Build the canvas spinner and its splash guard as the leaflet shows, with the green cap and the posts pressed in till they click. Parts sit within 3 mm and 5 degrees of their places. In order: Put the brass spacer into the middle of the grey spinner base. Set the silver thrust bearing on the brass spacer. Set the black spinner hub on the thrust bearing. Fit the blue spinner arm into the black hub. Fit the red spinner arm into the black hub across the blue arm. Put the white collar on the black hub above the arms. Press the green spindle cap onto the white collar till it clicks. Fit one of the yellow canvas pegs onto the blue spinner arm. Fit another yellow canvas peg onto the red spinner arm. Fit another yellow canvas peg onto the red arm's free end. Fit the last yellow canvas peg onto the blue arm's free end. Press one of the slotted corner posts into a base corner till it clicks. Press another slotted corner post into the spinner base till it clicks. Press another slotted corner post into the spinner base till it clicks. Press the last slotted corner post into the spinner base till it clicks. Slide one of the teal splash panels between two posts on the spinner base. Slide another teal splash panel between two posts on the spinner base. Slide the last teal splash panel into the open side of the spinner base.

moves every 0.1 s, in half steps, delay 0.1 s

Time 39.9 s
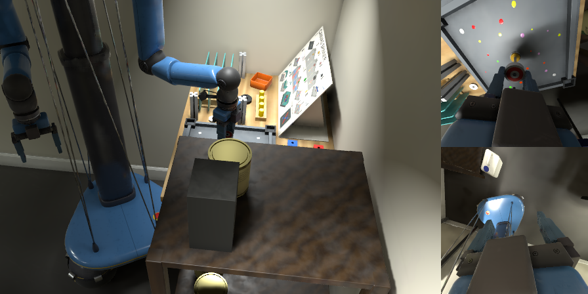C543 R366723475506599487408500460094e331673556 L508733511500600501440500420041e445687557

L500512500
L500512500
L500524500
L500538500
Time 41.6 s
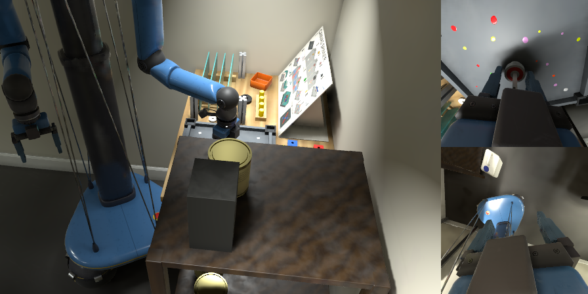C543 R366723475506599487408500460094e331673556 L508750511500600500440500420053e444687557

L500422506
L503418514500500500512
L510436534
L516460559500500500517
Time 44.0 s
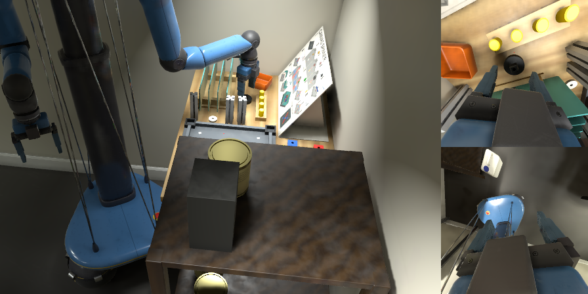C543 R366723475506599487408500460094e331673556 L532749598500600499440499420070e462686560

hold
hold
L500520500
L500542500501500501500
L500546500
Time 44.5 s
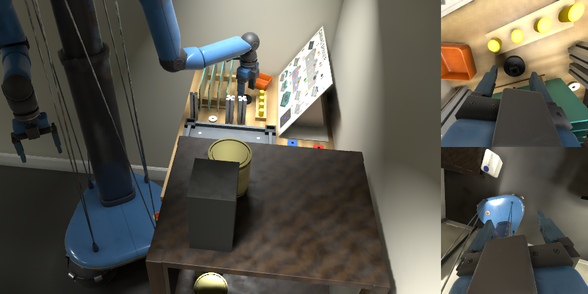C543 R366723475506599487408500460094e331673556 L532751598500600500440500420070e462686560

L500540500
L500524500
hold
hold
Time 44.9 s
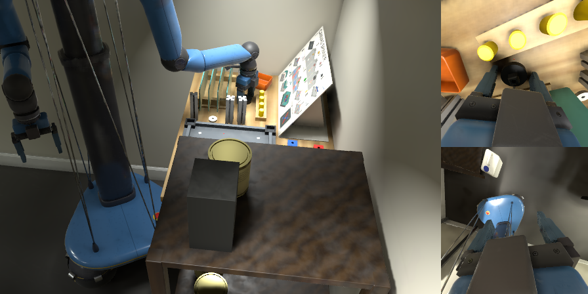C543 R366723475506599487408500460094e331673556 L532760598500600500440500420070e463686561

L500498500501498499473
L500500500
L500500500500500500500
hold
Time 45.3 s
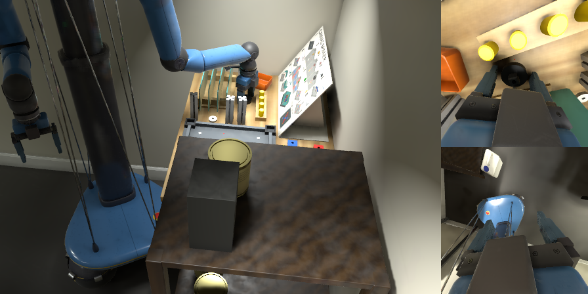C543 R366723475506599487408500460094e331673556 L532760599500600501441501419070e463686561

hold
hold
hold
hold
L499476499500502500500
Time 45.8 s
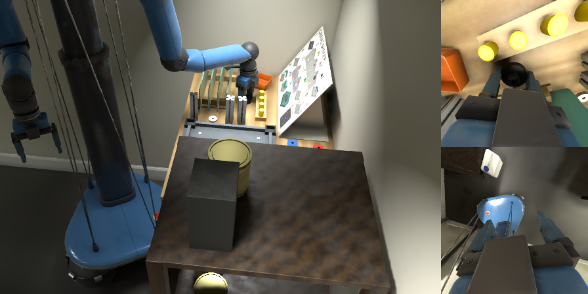C543 R366723475506599487408500460094e331673556 L532760599500600501440501420053e463686561

L498448496500504500500
L497424489500510500500
L495410479500516500500
L491408462499520501500
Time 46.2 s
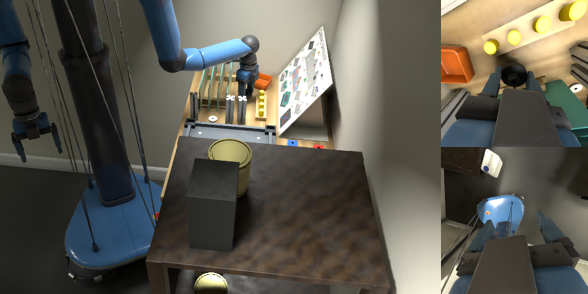C543 R366723475506599487408500460094e331673556 L532750597501600501437501422053e461687559

L487414447499522501500
L483428433500522500500
L480442419499524501500
L480458410499524501500
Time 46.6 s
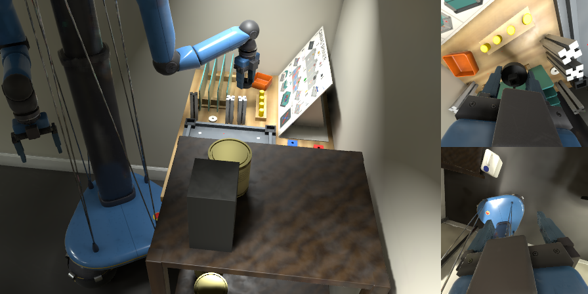C543 R366723475506599487408500460094e331673556 L529731586501600501426501433053e456687556

L477470405499522501500
L475482400499522501500
L476492399500524500500
L476500399499524499500
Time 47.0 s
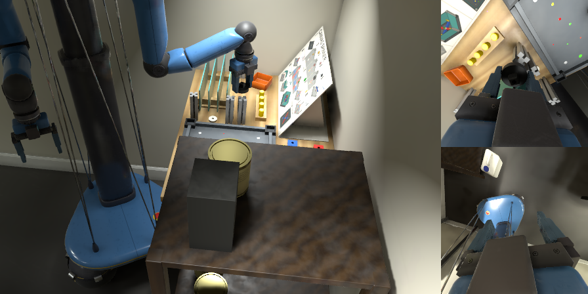C543 R366723475506599487408500460094e331673556 L524724566500600501415501447053e448688553

L475504400497522500500
L473506399499522501500
L475508398499524501500
L475512398497524500500
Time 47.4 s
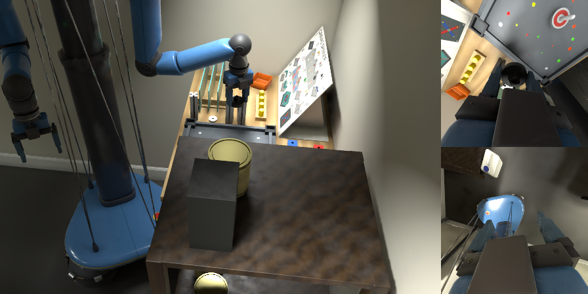C543 R366723475506599487408500460094e331673556 L518724544500600501407501462053e442687554

L476514399497522500500
L476518399499520501500
L478524403499518501500
L481532423499512499500
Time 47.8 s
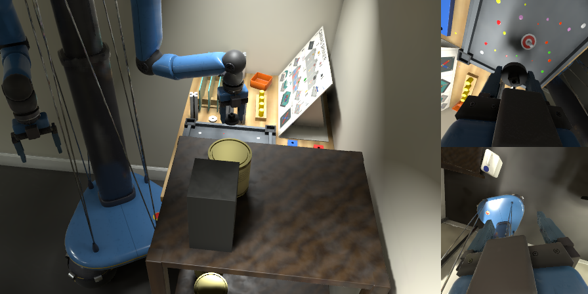C543 R366723475506599487408500460094e331673556 L513727522500600501402501479053e443687556

L487534447
L493522472
L500508492499500501500
hold
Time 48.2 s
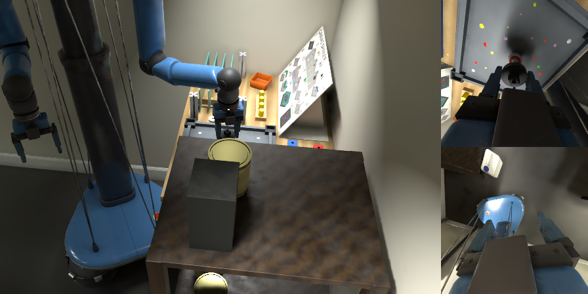C543 R366723475506599487408500460094e331673556 L510733510501600501401501484053e446687556

hold
hold
hold
L499500499
hold
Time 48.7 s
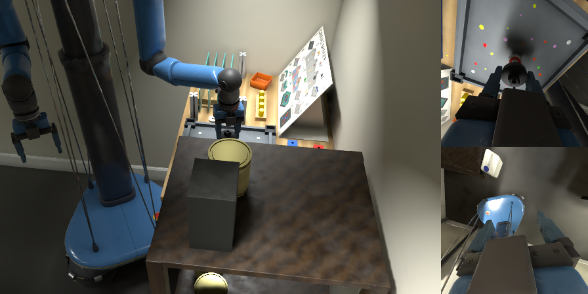C543 R366723475506599487408500460094e331673556 L510733510500600501401500484053e446687556

hold
hold
L500506500500502500500
L499512499
L499512499
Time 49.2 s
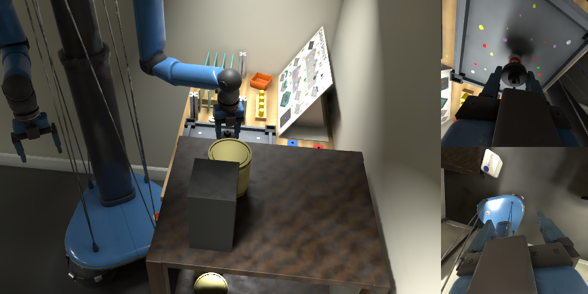C543 R366723475506599487408500460094e331673556 L510734510500600501401500484053e446687556

L500512500
L500520500
L500530500
L500538500
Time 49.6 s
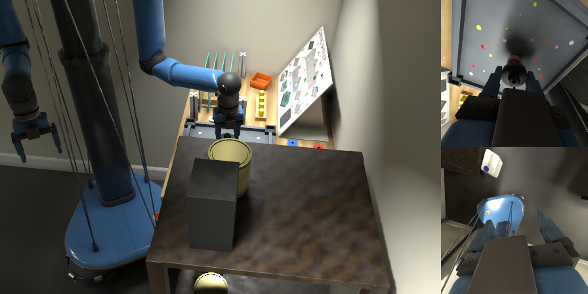C543 R366723475506599487408500460094e331673556 L510737510500600501401500485053e445687556

L500542500
L500536500
L500526500500500500512
L500514500
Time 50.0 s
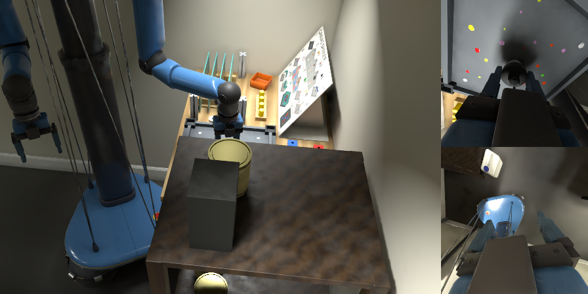C543 R366723475506599487408500460094e331673556 L510746510500600501401500485053e445687557

hold
hold
hold
hold
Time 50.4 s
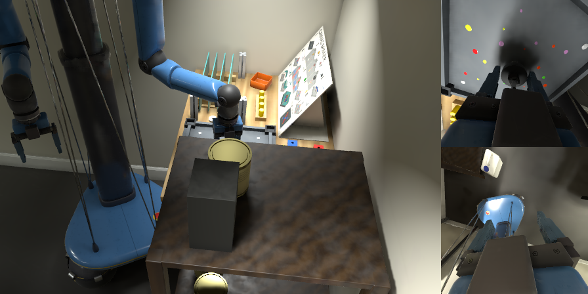C543 R366723475506599487408500460094e331673556 L509748510500600501401500485065e445687557

hold
hold
L500474500
L500448500
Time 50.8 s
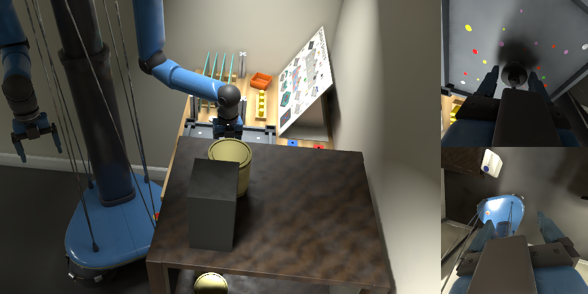C543 R366723475506599487408500460094e331673556 L509747510500600501401500485065e445687557

L501434499
L507432498500502500494
L520448496
L538472494500504500487
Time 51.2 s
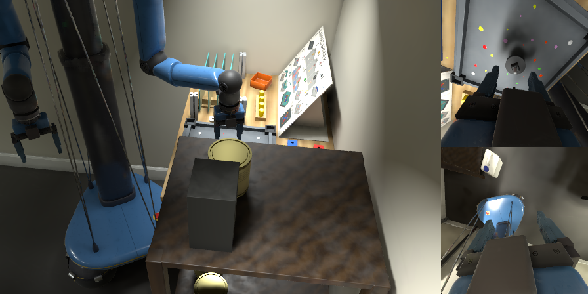C543 R366723475506599487408500460094e331673556 L511733509501600500401501486065e446687556

L562494489500510500500
L580510487500512500500
L589520484500512500500
L591528484500514500500
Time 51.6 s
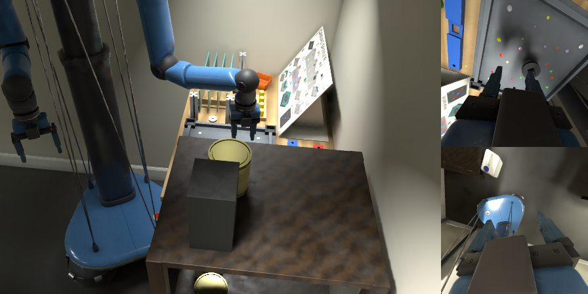C543 R366723475506599487408500460094e331673556 L525733507500600500400500492052e456687549

L591532484500514500500
L589534484500514500500
L589538484500514497500
L589540484500514497500
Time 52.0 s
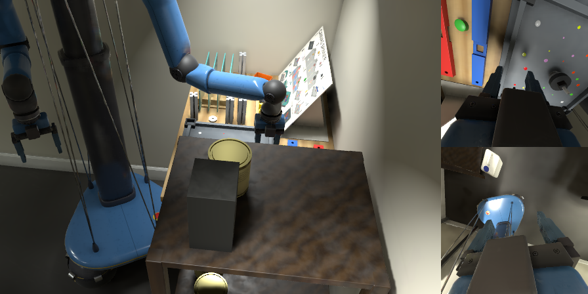C543 R366723475506599487408500460094e331673556 L545740503499600500400499503052e473684541

L586540484500514500500
L582542486499512499500
L565542489499508499500
L544536491
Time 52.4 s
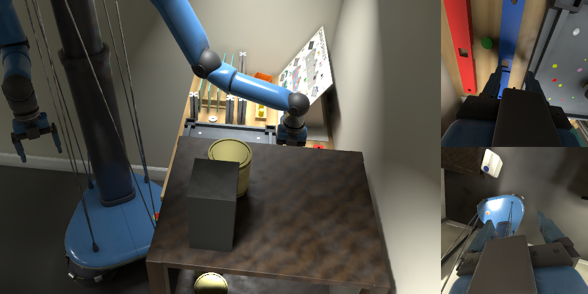C543 R366723475506599487408500460094e331673556 L564750500500600500401500513052e491675534

L521518495500502497500
L504504498
hold
L497500500500500500500
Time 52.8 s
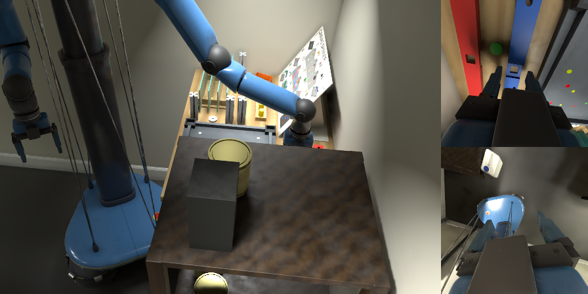C543 R366723475506599487408500460094e331673556 L568753499500600500401500514052e499670531

L500500500
hold
L500502500
L499514501
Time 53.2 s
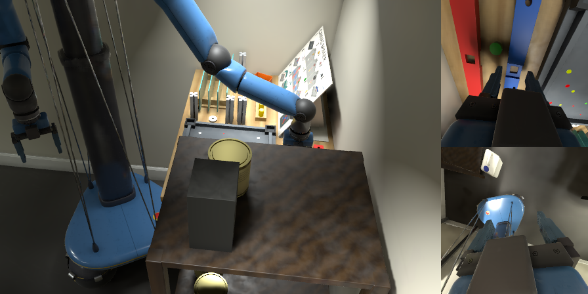C543 R366723475506599487408500460094e331673556 L568753499500600500401500514052e499670531

L500526503
L501528501500498500500
L503526500
L501516499
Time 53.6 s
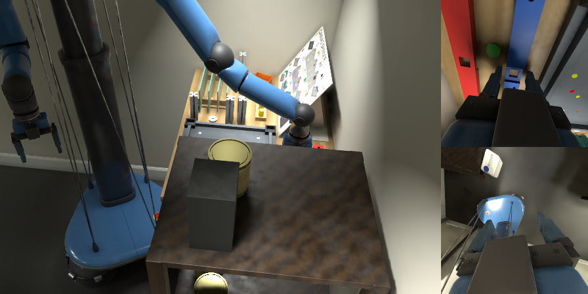C543 R366723475506599487408500460094e331673556 L568759499500600500401500514052e501668530

hold
hold
L499498501500500500473
hold
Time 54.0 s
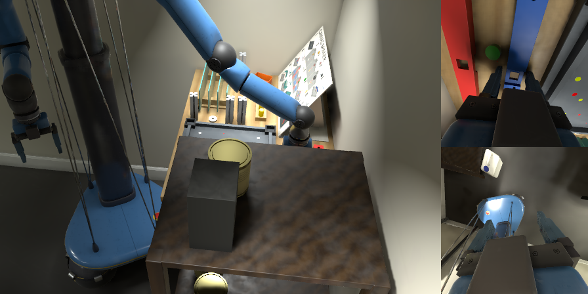C543 R366723475506599487408500460094e331673556 L568760499500600500401500514052e503666529

hold
hold
hold
hold
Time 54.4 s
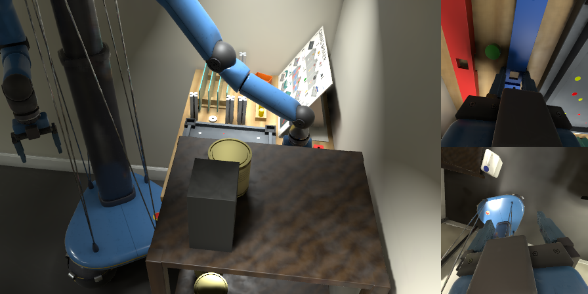C543 R366723475506599487408500460094e331673556 L568760499500600500401500514036e503666529

hold
hold
L494480500500498500500
L487458502500494500500
L468446505500484500500
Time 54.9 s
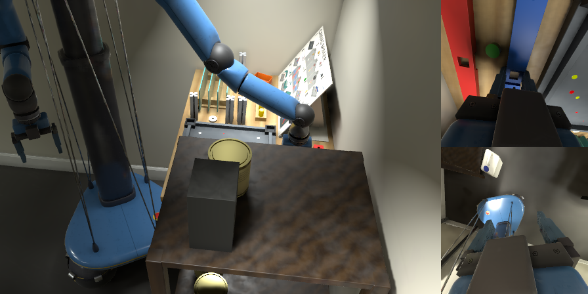C543 R366723475506599487408500460094e331673556 L567757499500600500401500512035e501668530

L448442509500476500500
L431446513500470500500
L423452513500466500500
L418458514499464501500
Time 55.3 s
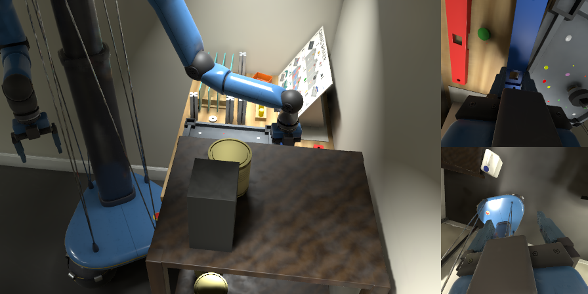C543 R366723475506599487408500460094e331673556 L555745501501600500400501493035e486678536

L417462513500466503500
L416464515501466501500
L413466515501464501500
L413470515499464501500
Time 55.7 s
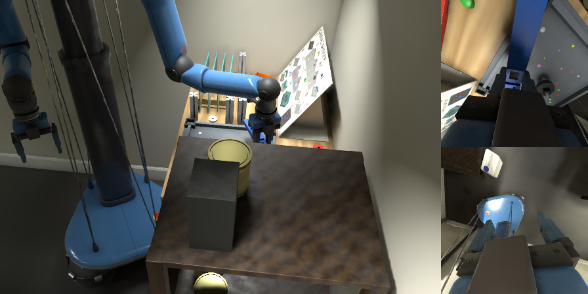C543 R366723475505599487408500460094e331673556 L537737505501600500406501467035e469685543

L413474515499466501500
L411480513501468501500
L414486513501470501500
L435504511499480501500
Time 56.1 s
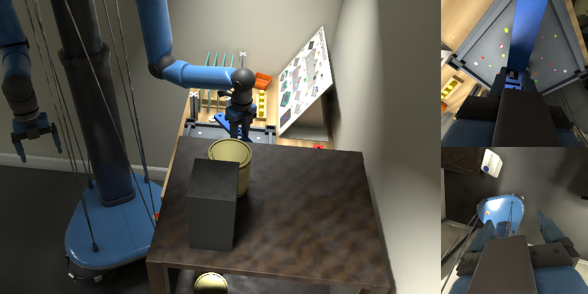C543 R366723475506599487408500460094e331673556 L517731508501600500417501444035e454687550

L459522509499490501500
L480536504
L494544500
L500532500
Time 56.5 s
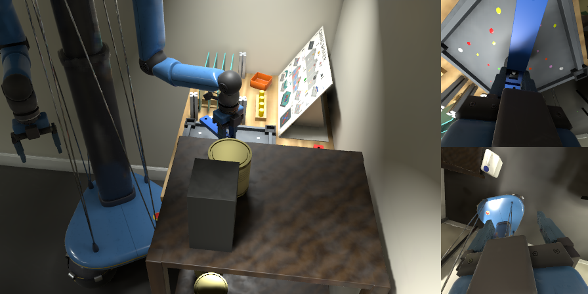C543 R366723475506599487408500460094e331673556 L509737509500600500422500438035e446687556

hold
hold
hold
hold
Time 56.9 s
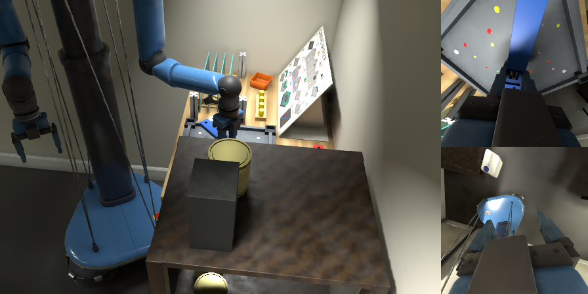C543 R366723475506599487408500460094e331673556 L510740510500600500421500438035e445687556

hold
L500502500501500501500
L501506501
L503508500503500500500
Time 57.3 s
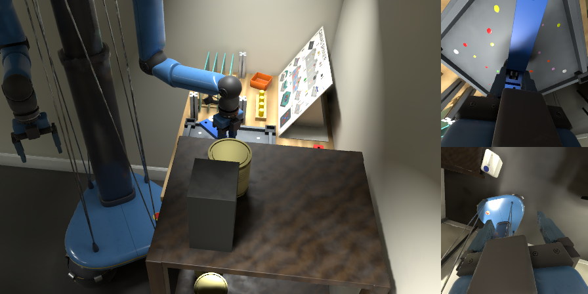C543 R366723475506599487408500460094e331673556 L510740510499600500421500438035e445687556

L500508500
L500508500
L500508500
L500508500
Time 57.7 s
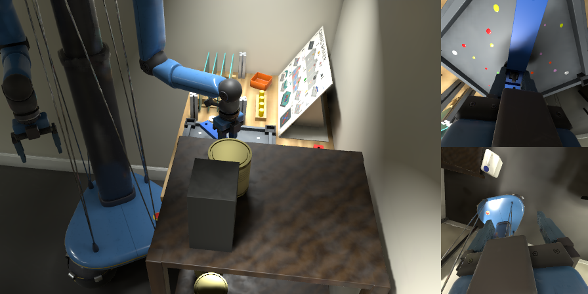C543 R366723475506599487408500460094e331673556 L510742510499600502421501438035e446687556

L500508500
L500508500
L500508500
hold
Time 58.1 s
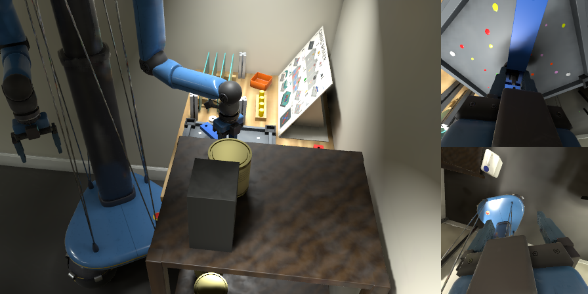C543 R366723475506599487408500460094e331673556 L510744510499600502421500438035e446687556

L500498500
hold
hold
hold
hold
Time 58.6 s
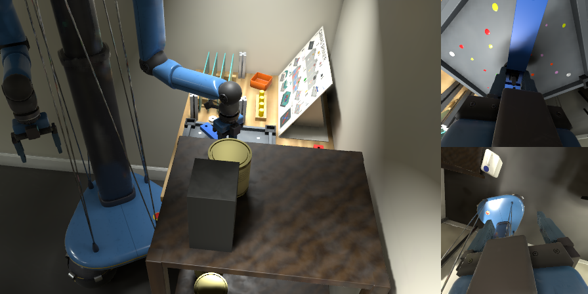C543 R366723475506599487408500460094e331673556 L510744510499600502421501438035e446687556

hold
L500500500500500500512
hold
hold
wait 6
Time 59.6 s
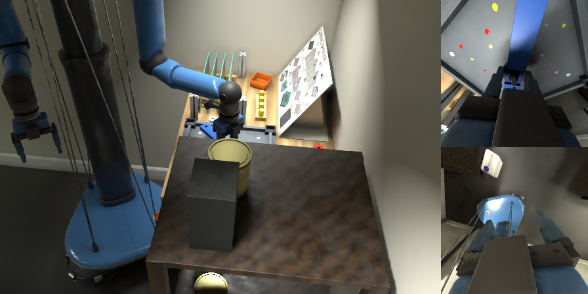C543 R366723475506599487408500460094e331673556 L510744510499600502421500438047e446687556

L500482500
L500458500
L508446500500502500500
L521446501500504500505
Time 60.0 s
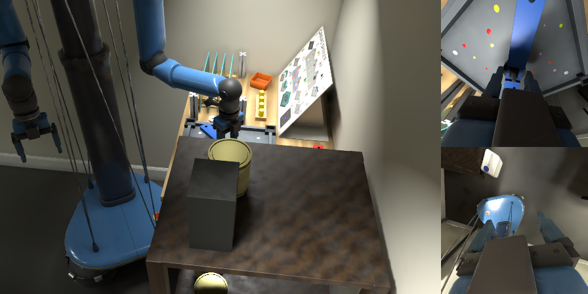C543 R366723475506599487408500460094e331673556 L510740509499600501421501438047e446687556

L544456500500510500500
L571466497500518500500
L588472497500524500500
L593474496500528500500
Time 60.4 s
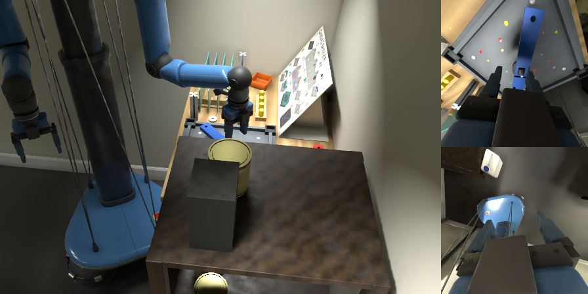C543 R366723475506599487408500460094e331673556 L519730509500600501417500445052e454687551

L595478498500530500500
L596480496500532500500
L596480496500532500500
L596480496500530497500
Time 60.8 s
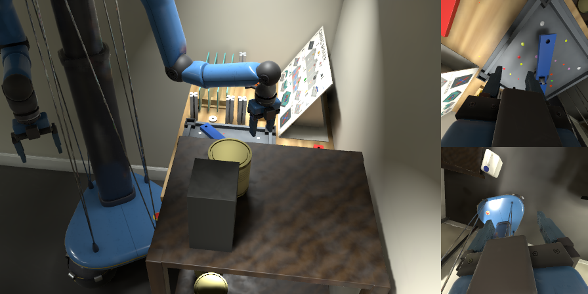C543 R366723475506599487408500460094e331673556 L540725508499600501406500465052e471684543

L598482498500530497500
L596482496500530500500
L596484496499530499500
L596486496499530499500
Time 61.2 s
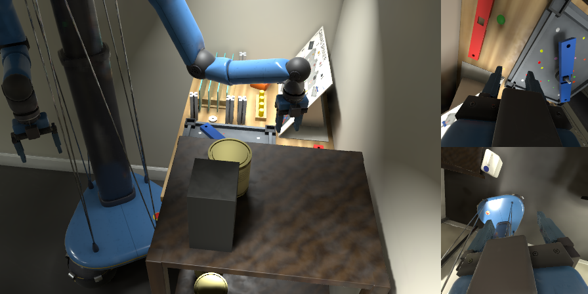C543 R366723475506599487408500460094e331673556 L562721507499600501401500488052e490677537

L598486498499528499500
L596488496500526497500
L583496495500520497500
L565504498499510499500
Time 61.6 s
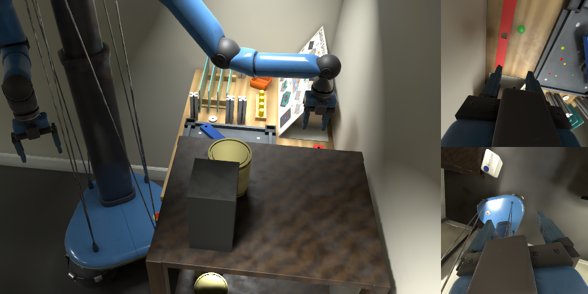C543 R366723475506599487408500460094e331673556 L584719507500600500401500510052e508663533

L537506499
L513502498501500499500
L501500499
hold
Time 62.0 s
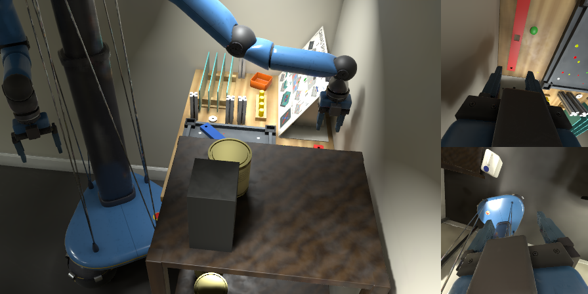C543 R366723475506599487408500460094e331673556 L593719506500600500401500515052e517653531

hold
hold
R500500500 L500502500
R500508500e500510500 L500510500e499510501
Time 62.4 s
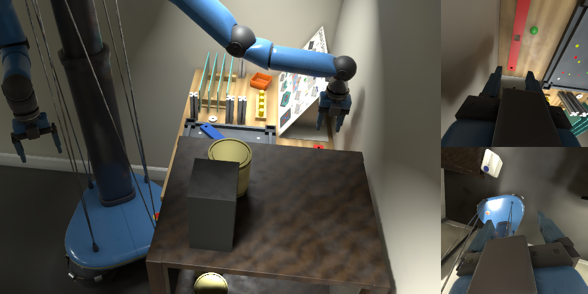C543 R366723475506599487408500460094e331673556 L593719506500600500401500515052e517653531

R500522500e500524500 L500522500e499524501
R500536500e500536500 L499534501e499538501
R500544500e500540500 L500544500e500542500
R500552500e499542501 L500554500e501540501
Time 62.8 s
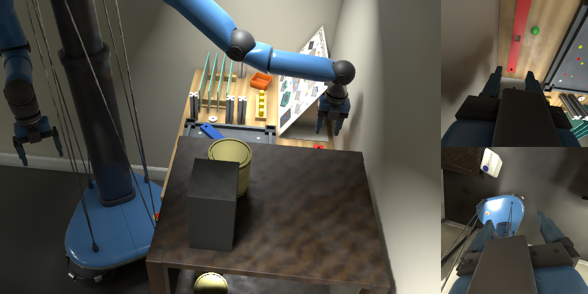C543 R366727475506599487408500460094e331678556 L593724506500600500401500515052e517658531

R500548500e499540501 L500548500e500540500
R500540500e500540500 L500540500e500542500
R500540500e500540500 L500540500e500542500
R500540500e500540500 L500540500e500542500
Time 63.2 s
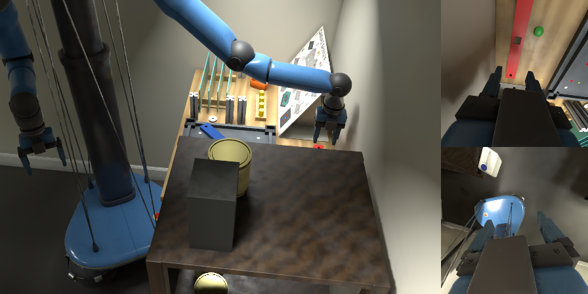C543 R366738475506599487408500460094e331687556 L593735506500600500401500515052e517667531

R500538500e500540500 L500538500e500542500
R500538500e500540500 L500538500e500540500
R500540500e500540500 L500538500e500540500
R500538500e500540500 L500538500e500542500
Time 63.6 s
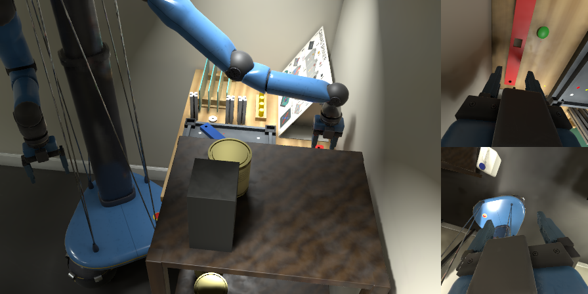C543 R366747475506599487408500460094e331696556 L593744506500600500401500515052e517676531

R500538500e500540500 L500536500e499542501
R500532500e500540500 L500532500e499542501
R500520500e501532499 L500520500e499534501
hold
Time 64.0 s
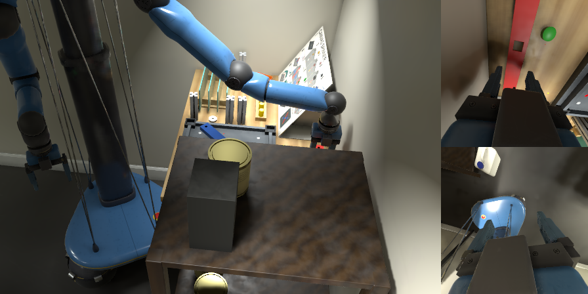C543 R366755475506599487408500460094e331705556 L593752506500600500401500515052e517685531

hold
hold
hold
hold
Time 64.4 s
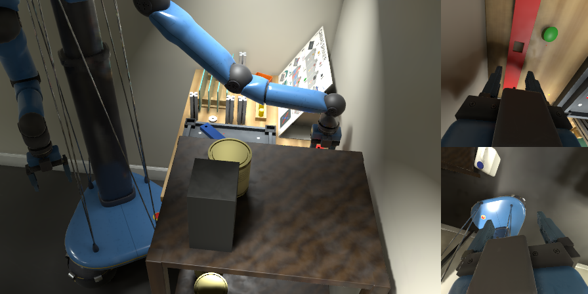C543 R366756475506599487408500460094e331707556 L593753506500600500401500515052e517687531

L501514501
L503528503499500501500
L504532501
L503526500
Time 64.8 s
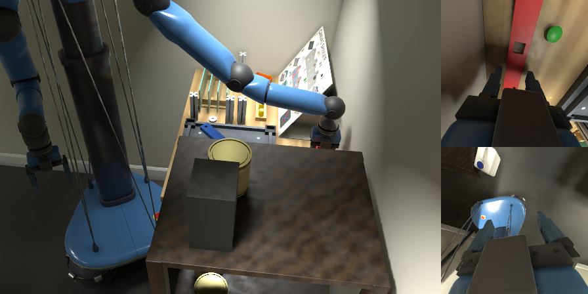C543 R366756475506599487408500460094e331707556 L593757506500600500401500515052e518686531

L500516500
hold
hold
L500498500500500500473
